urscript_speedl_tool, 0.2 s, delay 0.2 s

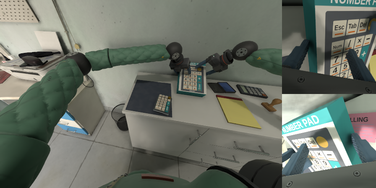R 415 338 573, -43 78 46, 82 54 -15, 83. L 295 356 573, 58 78 24, 74 -37 -56, 73. Camera 466, 0 70 71, 100 0 0

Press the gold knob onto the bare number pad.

speedl(in_tool([-0.003, -0.012, -0.037, 0.08, 0.20, -0.14]), a=5) # right
rq_move(66) # right
speedl(in_tool([0.004, 0.018, -0.020, 0.00, 0.25, 0.15]), a=5) # left
rq_move(89) # left
